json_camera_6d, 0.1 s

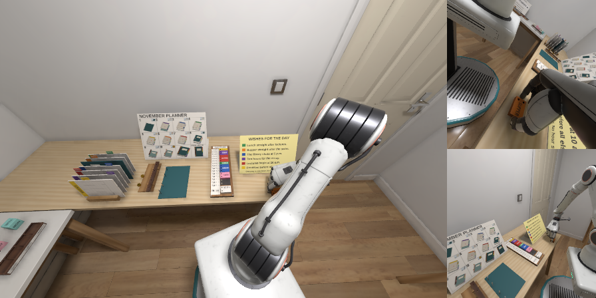R 295 229 823, -1 69 72, -99 8 -9, 35, tips 21 28 177, 21 106 178, 9 62 106, -14 57 94, -30 55 84. Base. Camera 782, 0 -69 -73
{"arm": {"position": [0.295, 0.229, 0.823], "rotation": [0.117, 0.718, -0.687, -0.993, 0.077, -0.088], "gripper": 0.035, "thumb": [0.021, 0.028, 0.177], "index": [0.021, 0.106, 0.178], "middle": [0.009, 0.062, 0.106], "ring": [-0.014, 0.057, 0.094], "little": [-0.030, 0.055, 0.084]}, "base": [0.000, 0.000, 0.000]}

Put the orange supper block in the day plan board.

{"arm": {"position": [0.295, 0.230, 0.824], "rotation": [0.117, 0.718, -0.686, -0.993, 0.079, -0.087], "gripper": 0.019, "thumb": [0.022, 0.032, 0.176], "index": [0.022, 0.099, 0.177], "middle": [0.009, 0.061, 0.105], "ring": [-0.014, 0.058, 0.093], "little": [-0.030, 0.055, 0.084]}, "base": [0.000, 0.000, 0.000]}
